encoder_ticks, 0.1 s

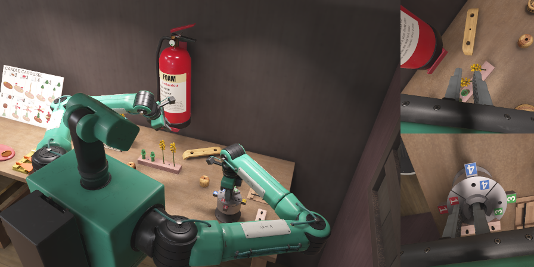R joints 76 44 -79 115 -99 96 -34, 514 -173 126, 1 0 -100, 97 25 1, 19. L joints 84 50 -71 123 -117 89 19, 591 193 269, 57 -7 -82, -64 -65 -40, 19. Torso joints 658. Base. Camera -334 -578 1085, 68 44 -58, 56 -83 3
2918,2547,1152,3362,924,3137,1660,19,3005,2613,1243,3442,715,3058,2261,19,658,0,0,2048

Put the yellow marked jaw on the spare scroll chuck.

2923,2547,1156,3363,931,3142,1661,26,3005,2613,1243,3442,715,3058,2261,19,659,0,0,2048
